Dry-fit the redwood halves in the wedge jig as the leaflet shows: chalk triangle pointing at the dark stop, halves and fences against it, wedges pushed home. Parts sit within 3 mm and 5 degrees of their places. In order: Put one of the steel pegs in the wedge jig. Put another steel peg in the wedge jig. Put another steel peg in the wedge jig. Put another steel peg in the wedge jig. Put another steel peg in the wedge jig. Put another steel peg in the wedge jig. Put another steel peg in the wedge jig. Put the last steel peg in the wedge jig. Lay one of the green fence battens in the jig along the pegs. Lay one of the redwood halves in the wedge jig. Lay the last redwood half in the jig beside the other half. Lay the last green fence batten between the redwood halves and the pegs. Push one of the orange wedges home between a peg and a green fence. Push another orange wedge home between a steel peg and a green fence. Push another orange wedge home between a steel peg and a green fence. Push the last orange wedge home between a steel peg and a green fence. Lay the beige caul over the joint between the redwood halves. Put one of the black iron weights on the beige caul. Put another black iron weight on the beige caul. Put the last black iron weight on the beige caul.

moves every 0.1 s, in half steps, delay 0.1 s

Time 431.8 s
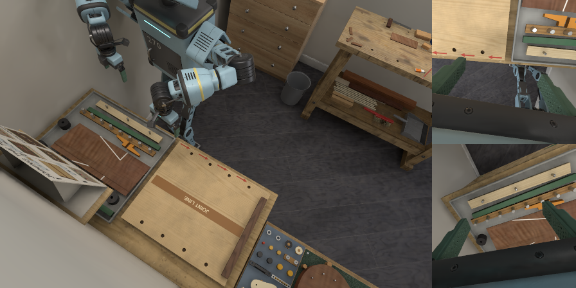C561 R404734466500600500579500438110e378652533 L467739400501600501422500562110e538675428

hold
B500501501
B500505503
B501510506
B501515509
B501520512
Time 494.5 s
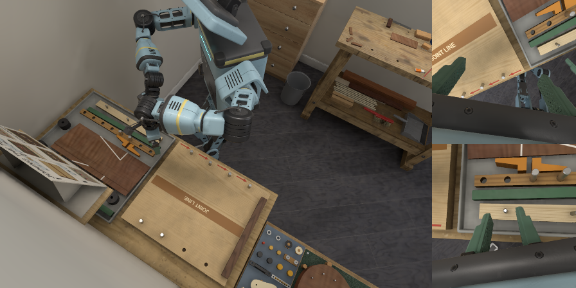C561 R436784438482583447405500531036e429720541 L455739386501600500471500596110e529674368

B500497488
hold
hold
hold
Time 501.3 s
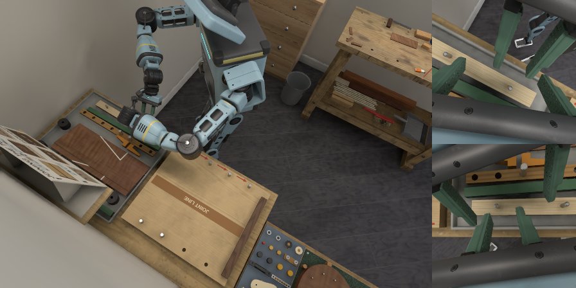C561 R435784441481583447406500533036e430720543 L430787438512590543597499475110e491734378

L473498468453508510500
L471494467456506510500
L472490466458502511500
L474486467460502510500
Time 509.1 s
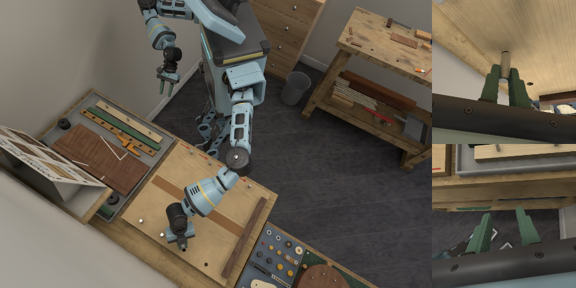C561 R455780476481583447406500533036e429718571 L492799286512591459596499526015e540723356

L502518497
L500520500
L499526502
L499528502
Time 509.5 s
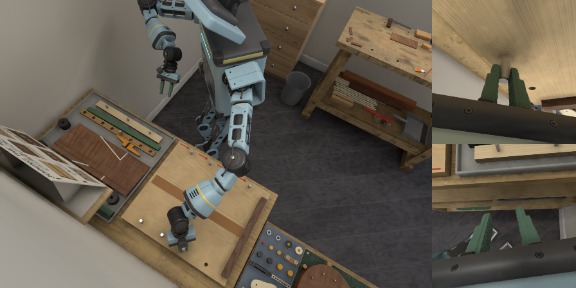C561 R455780476481583447406500533036e429718571 L492804285512590459596499526015e538725356

L499518502
hold
hold
hold
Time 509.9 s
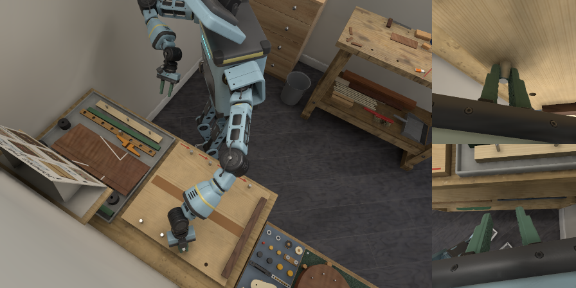C561 R455780476481583447406500533036e429718571 L492806285512590458596500527015e537726356

L499506502503500499521
hold
hold
hold
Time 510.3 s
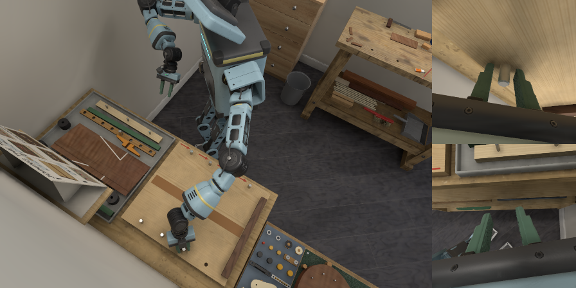C561 R455780476481583447406500533036e429718571 L492807285512591459596499526036e537726356

L500492500
L499466502
L495440508500502500500
L473448542500512500500
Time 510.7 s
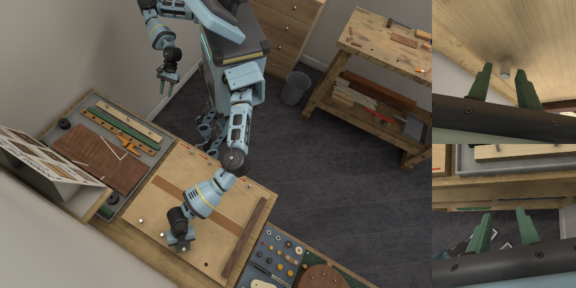C561 R455780476481583447406500533036e429718571 L492800286512591459597499526036e540723356

L448470578500522500500
L434486596500526500500
L431492601500526500500
L432496603500526500500
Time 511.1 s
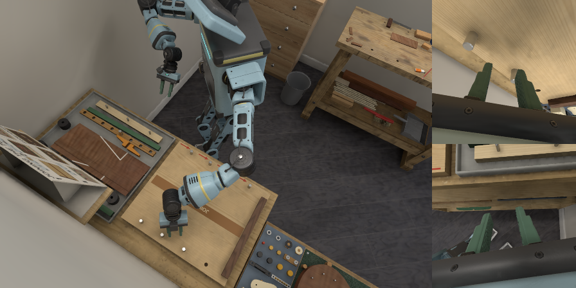C561 R455780476481583447406500533036e429718571 L478795305504591458600499508036e544721355

L432498603500528500500e484494499
L432498603500528500500
L430496602500528500500
L430496602502528501500
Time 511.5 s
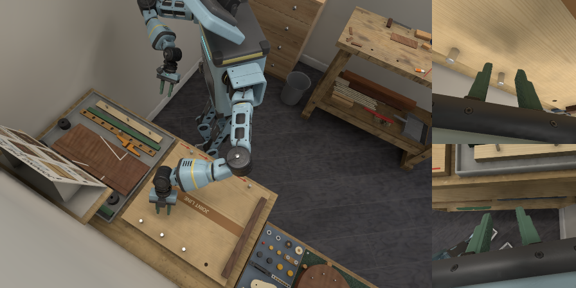C561 R455780476481583447406500533036e429718571 L463795328495590457599499487036e539720355

L432500603502526501500
L432500603500526500500
L432500603501528498500e439500511
L432500603501528498500e434500515
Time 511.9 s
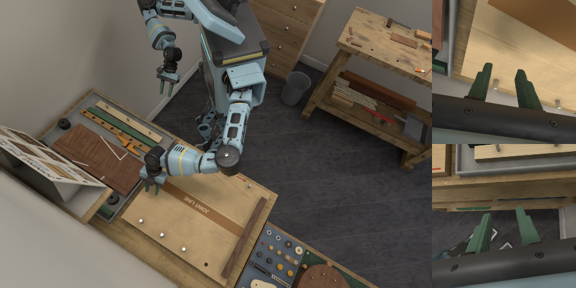C561 R455780476481583447406500533036e429718571 L448795351486591460594499466036e527721357

L432500603500526500500e433504519
L433502605502526501500e430506524
L432502606502528501500e428506528
L433504605500528500500e426508534
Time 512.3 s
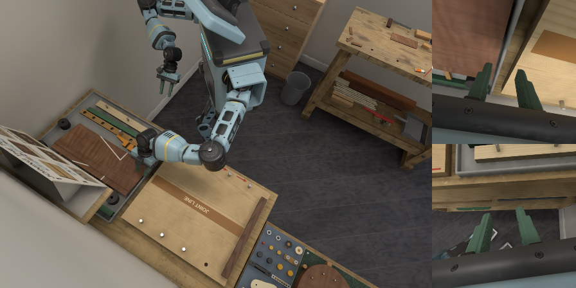C561 R455780476481583447406500533036e429718571 L433795374478591464585500448036e512722362

L432504603500528500500e425508540
L431502605502528501500e426506545
L433506605500526500500e426510550
L433504605500526500500e427510555
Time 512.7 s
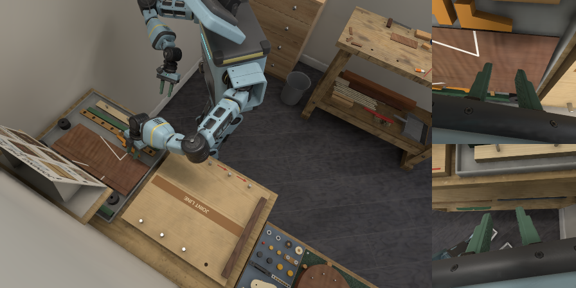C561 R455780476481583447406500533036e429718571 L418796397471591469572500431036e495724372

L432504606500528500500e431508560
L433502605502528501500e436508563
L438504601502526501500e443508568
L448504585500522500500
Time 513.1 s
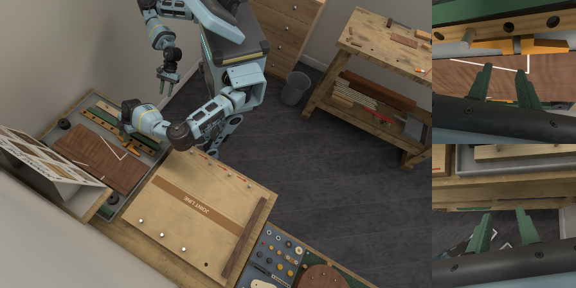C561 R455780476481583447406500533036e429718571 L404797420466591477557500418036e480726387

L460500562499516502500
L481504533500508500500
L494500510
hold
